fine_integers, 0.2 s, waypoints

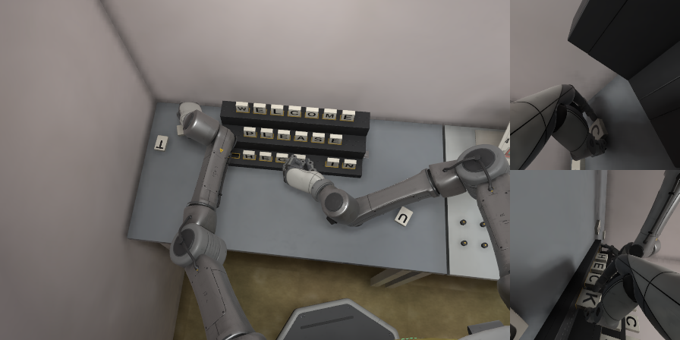R 645 34 906, 80 -24 -56, 31 95 4, 18, tips 15 27 134, 17 73 136, 7 48 68, -11 47 60. L 847 344 866, 1 36 -93, -100 3 0, 22, tips 14 -24 134, 16 -78 135, 7 -47 80, -11 -44 71. Base. Camera 198 185 2088, 35 -1 -94, -19 -98 -6
64469,3429,90568,3683,21310,-1358,1759,1472,2713,13406,1669,7349,13565,685,4836,6791,-1065,4687,6023,84728,34410,86619,-19922,20479,3661,2245,1423,-2414,13400,1617,-7836,13543,687,-4721,8031,-1058,-4372,7089,0,0,0

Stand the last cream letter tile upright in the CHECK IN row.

64441,3427,90092,3680,21317,-1362,1848,1478,2657,13412,1695,7407,13564,684,4819,6814,-1064,4627,6035,84701,34419,86425,-19924,20482,3672,1695,1515,-2813,13399,1619,-7335,13542,680,-4722,8010,-1057,-4359,7032,0,-1,-2
